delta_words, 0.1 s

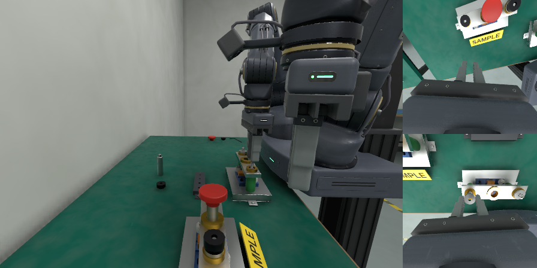R 147 180 509, 0 100 0, -6 0 100, 26. L 115 97 208, 0 100 0, 37 0 93, 15. Base. Camera 314, 0 23 97, 100 -1 0

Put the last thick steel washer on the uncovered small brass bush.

R down 4 close 26 L right 0 tipaway 0 B500500500
